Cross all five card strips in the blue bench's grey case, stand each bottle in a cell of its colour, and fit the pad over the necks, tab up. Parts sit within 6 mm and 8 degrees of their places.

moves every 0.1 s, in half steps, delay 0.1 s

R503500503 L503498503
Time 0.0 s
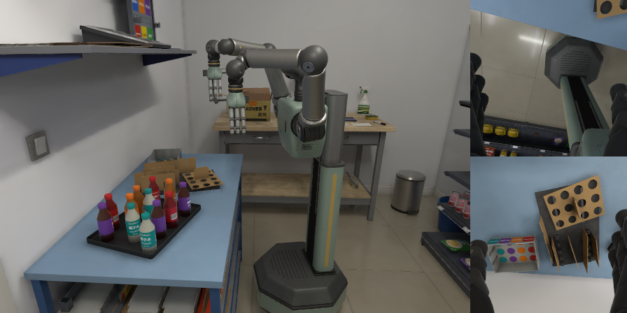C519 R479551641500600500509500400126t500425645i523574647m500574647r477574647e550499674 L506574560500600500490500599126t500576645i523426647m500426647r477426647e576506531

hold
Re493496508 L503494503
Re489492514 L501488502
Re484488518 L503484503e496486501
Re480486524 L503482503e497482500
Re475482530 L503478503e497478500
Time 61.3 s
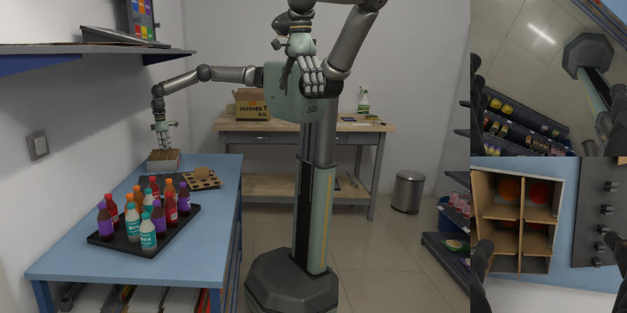C519 R405623653511599496544491411110t500435645i523602629m500562647r477601631e460524686 L552524476500600500455500589126t500576645i523426647m500426647r477426647e616458516

R530484388516402487500t500507500m500489500e481476343
R532482384517400489500t500506500m500489500
R534480386515400490500t500507500m500488501
R534482390516402495500t500507499m500488500
R535484387517398502500t500508499m500488500
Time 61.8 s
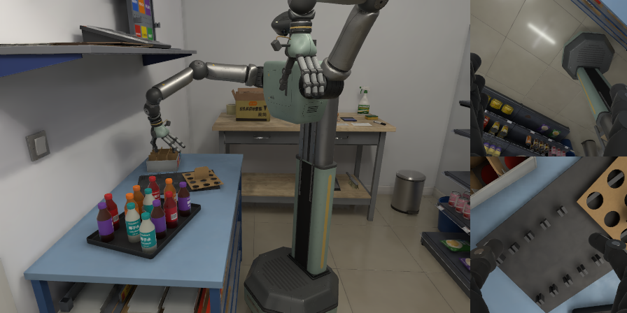C519 R413618622511596525598494483084t500444645i523602629m500546647r477601631e461517646 L552525475500600500455500589126t500576645i523426647m500426647r477426647e616458516

R534486393516402507500t500508500m500488500
R536484391514400511500t500508500m500490500
R535484394514400514500t500509500m500495500
R534486396514400514500t500509500m500496500e533476445
R531486398513400513500t500509500e524486463
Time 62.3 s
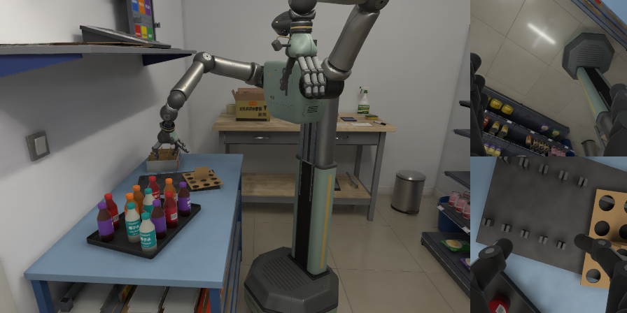C519 R422614591470590531570499571062t500455645i523602629m500534647r477601631e470508625 L552525475500600500455500589126t500576645i523426647m500426647r477426647e616458516

R529488405511402514500t500510500e515490480
R530492404505404516500t500502500m500495499e497504505
R530494401497406515500t500510499i500496503m500483496r500499501e482514525
R528496401494406515500t500502500i500501500m500501500r500502498e475520539
R526498405493406516500t500501500m500503501e477512542
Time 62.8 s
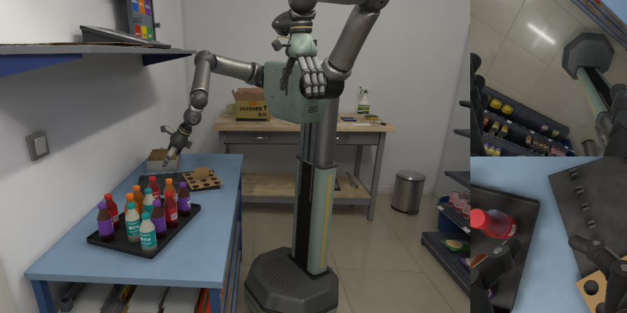C519 R430612562444583493486499599041t500465645i523601630m500523645r477601631e469509628 L552525475500600500455500589126t500576645i523426647m500426647r477426647e616458516

R521500421491414515500t500501500m500509502r500502498e475512549
R517500438492428512500r500502498e475516551
R514504445493454508500e487522518
R514508450497480503500r500503497
R512508457
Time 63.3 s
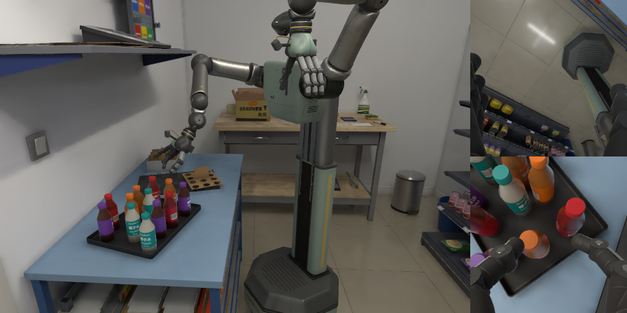C519 R435613543450576459437499577049t500465645i523603629m500532647r477600631e466513633 L552524475500600500455500589126t500576645i523426647m500426647r477426647e616458516

R509506470
R506504485
hold
hold
hold
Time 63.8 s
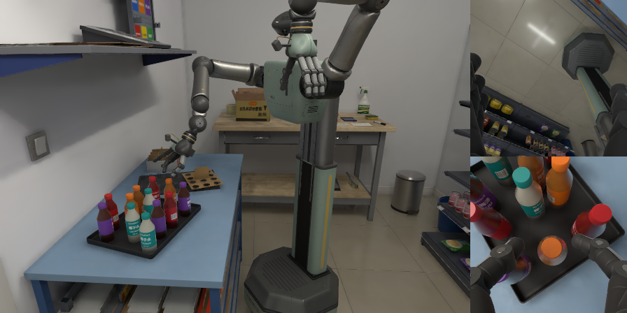C519 R436614538450576459437500577049t500465645i523603629m500532647r477600631e467514629 L552525475500600500455500589126t500576645i523426647m500426647r477426647e616458516

hold
hold
hold
R501498504
R499498506
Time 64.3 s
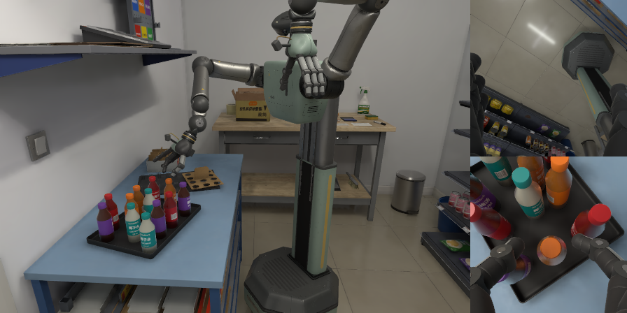C519 R436614538450576459437500577049t500465645i523603629m500532647r477600631e467514629 L552525475500600500455500589126t500576645i523426647m500426647r477426647e616458516

hold
hold
hold
R503512503t500503500m500496500r500502498
R505528503499498498500t500505500m500495500
